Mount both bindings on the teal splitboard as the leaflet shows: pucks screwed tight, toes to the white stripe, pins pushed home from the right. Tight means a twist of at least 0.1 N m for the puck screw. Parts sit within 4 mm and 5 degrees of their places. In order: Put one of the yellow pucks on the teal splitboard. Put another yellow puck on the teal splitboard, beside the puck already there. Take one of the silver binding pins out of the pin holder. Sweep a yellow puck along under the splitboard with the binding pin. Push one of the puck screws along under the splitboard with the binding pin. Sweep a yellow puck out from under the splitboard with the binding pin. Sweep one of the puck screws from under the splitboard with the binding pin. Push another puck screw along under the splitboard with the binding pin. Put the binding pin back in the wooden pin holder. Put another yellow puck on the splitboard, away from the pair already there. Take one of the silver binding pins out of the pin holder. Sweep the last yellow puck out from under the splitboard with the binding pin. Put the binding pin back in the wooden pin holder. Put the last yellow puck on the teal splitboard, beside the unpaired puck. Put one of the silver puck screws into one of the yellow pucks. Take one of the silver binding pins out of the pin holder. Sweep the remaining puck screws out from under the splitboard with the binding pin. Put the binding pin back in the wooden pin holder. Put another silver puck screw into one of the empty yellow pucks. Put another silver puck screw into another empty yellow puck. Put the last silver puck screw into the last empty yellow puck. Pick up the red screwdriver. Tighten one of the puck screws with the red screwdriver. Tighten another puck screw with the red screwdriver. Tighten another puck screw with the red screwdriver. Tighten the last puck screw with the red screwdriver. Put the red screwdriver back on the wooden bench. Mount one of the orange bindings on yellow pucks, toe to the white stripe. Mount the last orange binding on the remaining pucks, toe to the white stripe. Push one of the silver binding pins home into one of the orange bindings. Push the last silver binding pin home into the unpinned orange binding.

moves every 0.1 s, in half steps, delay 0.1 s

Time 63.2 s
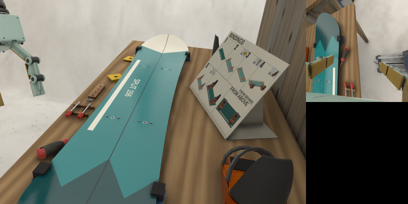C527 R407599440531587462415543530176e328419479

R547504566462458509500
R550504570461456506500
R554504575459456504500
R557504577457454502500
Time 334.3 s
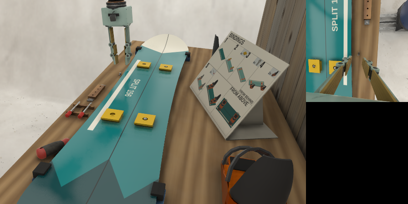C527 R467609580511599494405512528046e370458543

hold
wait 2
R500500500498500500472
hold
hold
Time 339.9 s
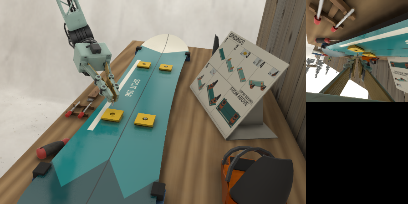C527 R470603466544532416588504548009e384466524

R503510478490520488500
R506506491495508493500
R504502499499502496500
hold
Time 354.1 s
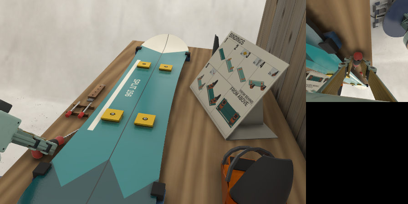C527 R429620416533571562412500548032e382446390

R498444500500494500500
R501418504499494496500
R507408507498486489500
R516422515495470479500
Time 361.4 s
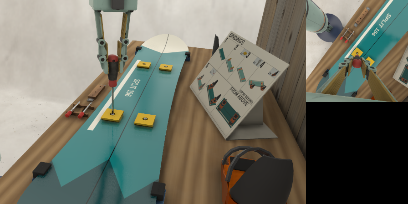C527 R472572457500600500593500536031e380415472

R502502498502536500500
R503506496504572503500
R501508496504586503500
R498508500502586500500
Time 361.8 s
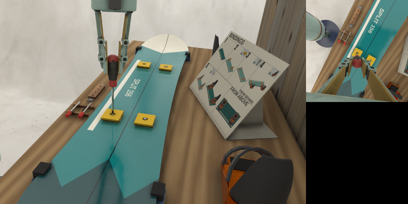C527 R473572457499600501599501511031e381415471

R496508501500584500500
R498508502500584500500
R498508502500584500500
R498508502500584500500
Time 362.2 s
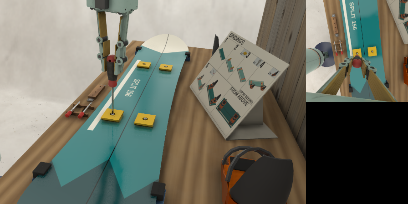C527 R472572456500600502587501450031e380415471

R500508502500582498500
R500508502500582498500
R500508502500582498500
R499508504500582500500
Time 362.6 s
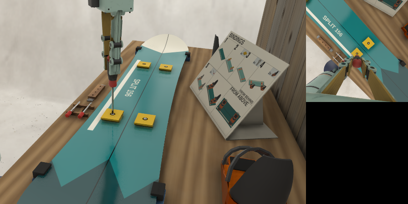C527 R472572457501600502542501409031e379415471

R499508504500580500500
R499508504500580500500
R500508502502580498500
R502508502502580498500
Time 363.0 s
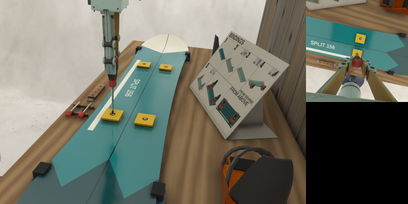C527 R471572458502600500476501403031e378414472

R502508502502580498500
R504508503500580498500
R504508503502580498500
R504508503502580498500
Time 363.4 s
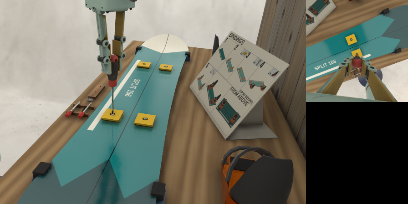C527 R472572458502600499426501433031e379414472

R504508503502578498500
R504508503500578498500
R504508503502580498500
R504508501503580496500
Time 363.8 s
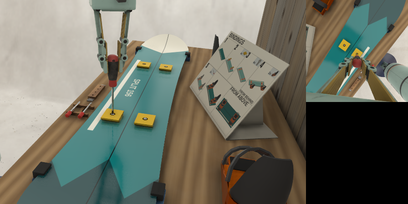C527 R472572458501600498403500477031e379415473

R504508501501580496500
R504508501501580496500
R504508499500582498500
R504508499501582496500
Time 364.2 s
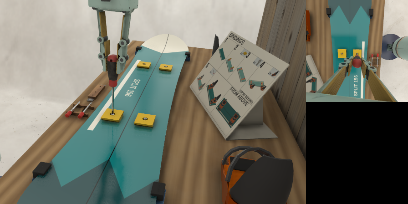C527 R473572459500600498407501536031e380415473

R504508499500582498500
R502508498498582498500
R503508496500580498500
R502508498498552498500
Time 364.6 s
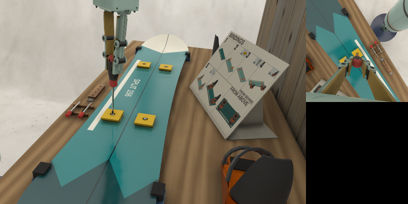C527 R473572458499600498444501583031e382416473

R502508498498520498500
hold
hold
R500498500498486498500
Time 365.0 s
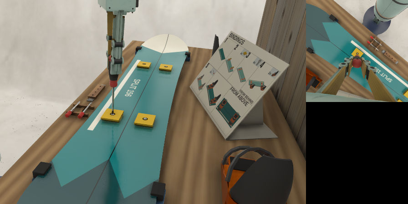C527 R473572458498600498465501594031e382416472

R500490500498468500500
R500488502498446500500
R498492502498428500500
R498498502500420500500
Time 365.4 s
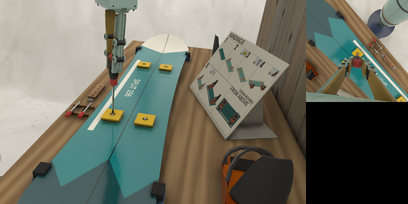C527 R473571458499600498445502583031e381415473

R498500502500420500500
R498500502500420500500
R496500501500420500500
R496500499500420500500
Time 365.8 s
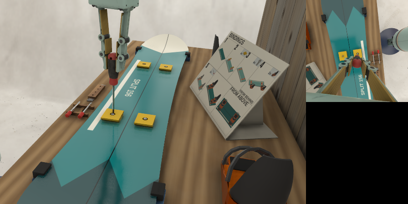C527 R473571459501600497407502537031e379414473

R496500499500422500500
R496498499500422500500
R498500498500422500500
R498500498500420502500
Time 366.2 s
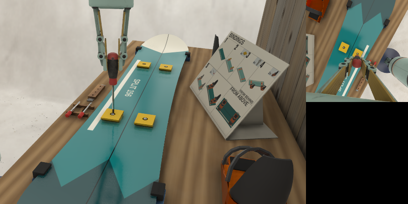C527 R472570458503600498404502472031e377414473

R498500498500420502500
R498500498500422500500
R498500498500422500500
R498500498500422500500
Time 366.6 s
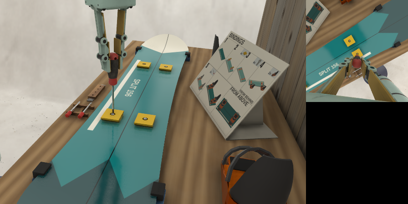C527 R472571458503600500436502423031e377414472

R498498498500422500500
R501500496500420500500
R501500496500420500500
R501500496500422500500
